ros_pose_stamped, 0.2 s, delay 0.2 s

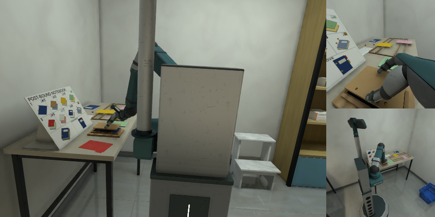R 447 474 58, -3 70 -72, 99 11 7, 71, tips 16 3 125, 21 76 125, 4 102 125. Base. Camera -706 83 477, 97 4 -25, 5 -100 6
pose: {position: {x: 0.4474, y: 0.4739, z: 0.0579}, orientation: {x: -0.608, y: -0.699, z: -0.274, w: 0.258}}
gripper: {position: 0.0710}
thumb: {thumb_x: 0.0162, thumb_y: 0.0032, thumb_z: 0.1253}
index: {index_x: 0.0209, index_y: 0.0764, index_z: 0.1254}
middle: {middle_x: 0.0039, middle_y: 0.1019, middle_z: 0.1253}
base: {forward: 0.0000, left: 0.0000, turn_left: 0.000}

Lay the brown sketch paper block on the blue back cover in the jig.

pose: {position: {x: 0.4478, y: 0.4735, z: 0.0564}, orientation: {x: -0.609, y: -0.699, z: -0.275, w: 0.257}}
gripper: {position: 0.0564}
thumb: {thumb_x: 0.0153, thumb_y: 0.0122, thumb_z: 0.1259}
index: {index_x: 0.0209, index_y: 0.0770, index_z: 0.1254}
middle: {middle_x: 0.0046, middle_y: 0.0920, middle_z: 0.1250}
base: {forward: -0.0002, left: 0.0000, turn_left: 0.000}
